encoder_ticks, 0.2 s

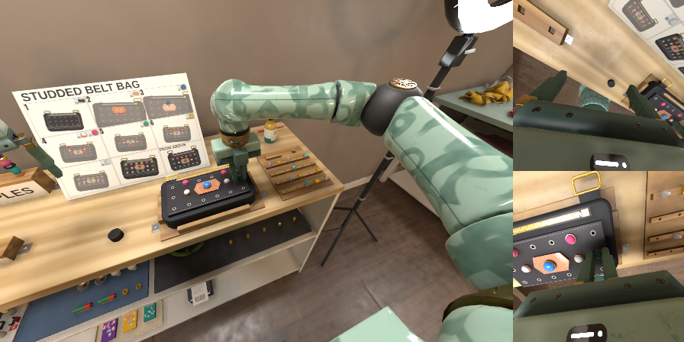R joints 105 28 -94 93 126 -106 98, 535 -117 914, 0 0 -100, -1 -100 0, 14. L joints 104 47 -73 84 143 -140 112, 563 309 1021, 0 0 -100, 35 -94 0, 110. Torso joints 243. Base. Camera 184 -30 1280, 67 -27 -70, -37 -93 0
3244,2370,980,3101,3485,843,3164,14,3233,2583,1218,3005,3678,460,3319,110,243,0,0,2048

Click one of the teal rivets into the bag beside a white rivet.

3245,2372,981,3102,3487,842,3163,7,3232,2583,1219,3006,3678,460,3319,110,243,0,0,2048
